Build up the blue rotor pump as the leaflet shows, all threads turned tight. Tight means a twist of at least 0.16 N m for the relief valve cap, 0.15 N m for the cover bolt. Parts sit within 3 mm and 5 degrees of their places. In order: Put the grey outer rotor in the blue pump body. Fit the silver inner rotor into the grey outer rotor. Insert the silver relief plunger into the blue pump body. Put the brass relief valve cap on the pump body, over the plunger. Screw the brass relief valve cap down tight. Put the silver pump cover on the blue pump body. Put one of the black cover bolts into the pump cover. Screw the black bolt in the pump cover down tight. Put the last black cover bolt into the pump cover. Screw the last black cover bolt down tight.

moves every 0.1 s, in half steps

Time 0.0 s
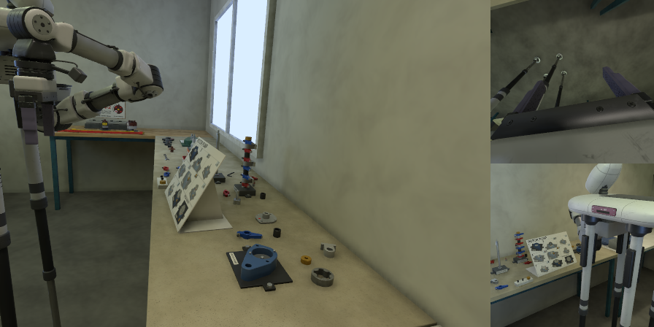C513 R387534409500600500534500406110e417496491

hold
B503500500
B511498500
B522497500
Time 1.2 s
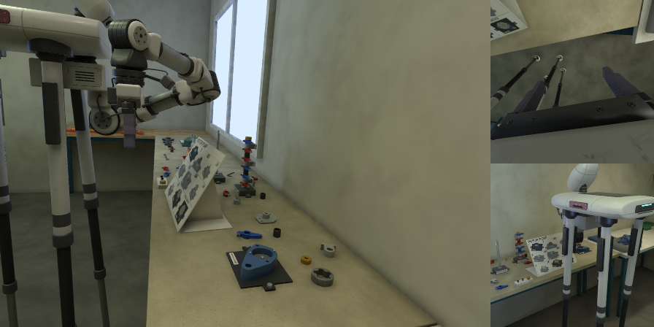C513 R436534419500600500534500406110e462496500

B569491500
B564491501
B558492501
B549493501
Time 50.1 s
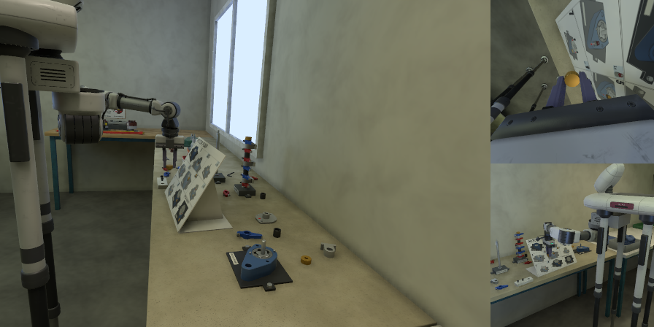C513 R424579540500600501597500523027e334514542

R559494366498508499500e581484535
R560494365500508500500e604486538
R562494365500508500500e621480535
R562494365498508499500e634476528
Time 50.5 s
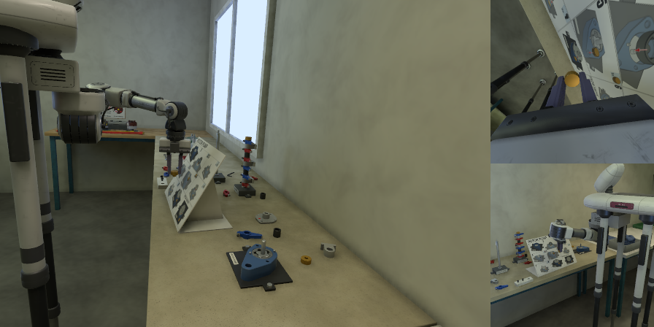C513 R435578514500600501598500517027e354510549

R563494368498510499500
R563494368498510499500
R564494366498508499500
R566492367498508499500e671476473
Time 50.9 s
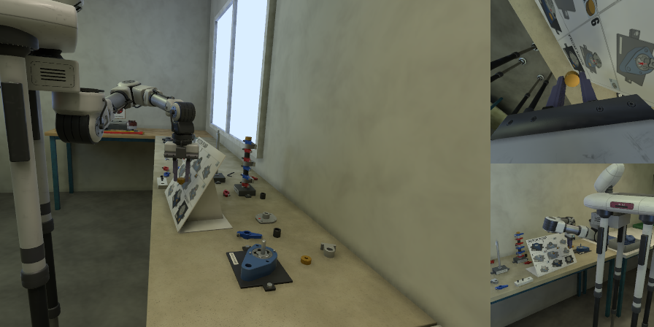C513 R447577488500600500599500511027e385506550

R567492368498508499500
R567492368498510499500
R568494371500508500500
R572492373500508500500e645490414
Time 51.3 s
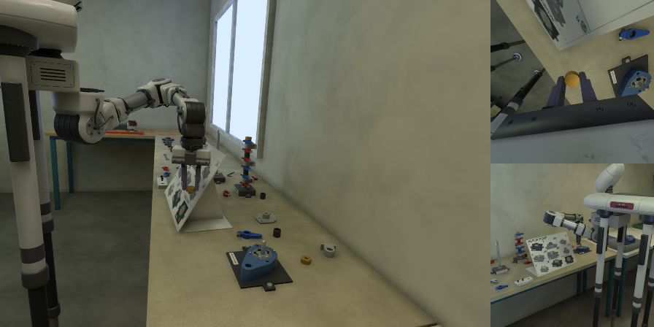C513 R461575462499600500600501505027e418503539

R577492375499508497500e630494404
R584492379499508497500e616500400
R595496389498508499500e603510400
R608500403498508499500e589516400
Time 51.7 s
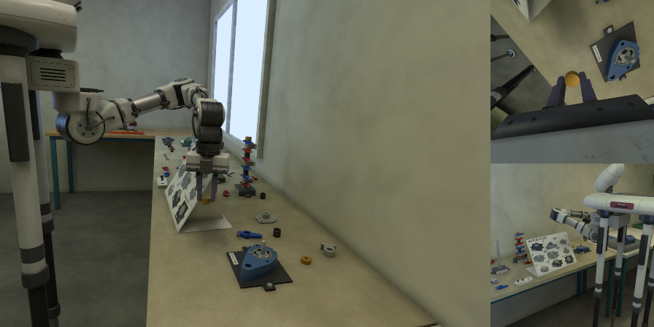C513 R477574438499600501600501500027e442502519

R613514414499508497500e579528403
R615532420499508497500e571540404
R603562431e562550410
R585592444498506499500e550562424
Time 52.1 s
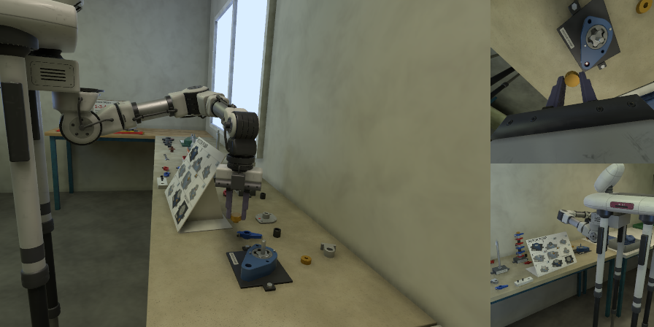C513 R498580422499600500600501495027e457509500

R558606465499506497500e535568448
R533602483e522560471
R513578496501502498500e510544489
R505548503e505524496
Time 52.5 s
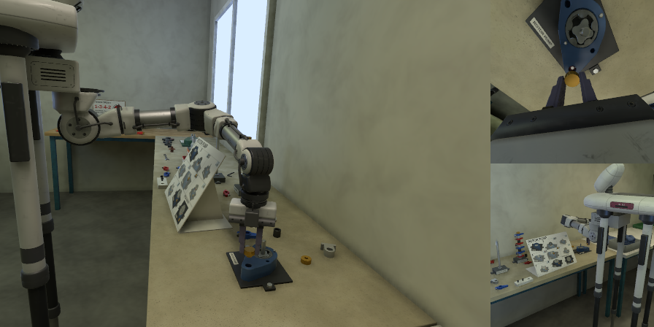C513 R506599416500600500600500492027e462521492

R501522503
R501510503
hold
hold
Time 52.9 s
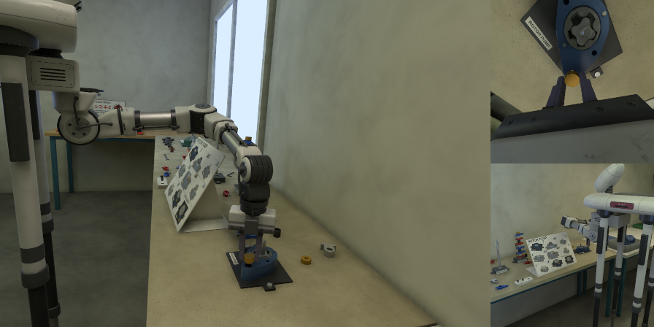C513 R506602417500600501600500492027e463522492

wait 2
R501500503
R501504503498500499500
R501508503
R499510502
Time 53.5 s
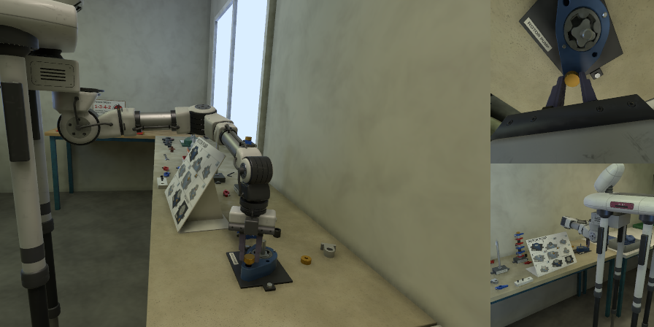C513 R506603417500600500600500492027e462523493

R500510500
R500510500
R500508500
hold
hold
